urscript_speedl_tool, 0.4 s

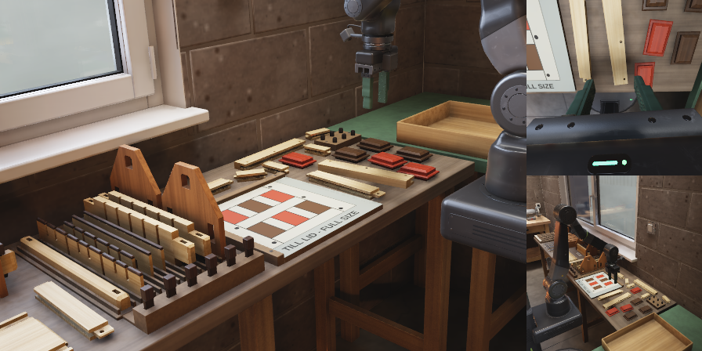R 241 358 1430, -3 100 2, 65 0 76, 55. Base. Camera 1359, -2 35 94, 100 6 0

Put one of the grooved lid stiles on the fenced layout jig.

speedl(in_tool([0.068, 0.017, 0.205, 0.01, -0.07, -0.07]), a=5)
rq_move(127)
set_base([0.000, 0.000, 0.000])
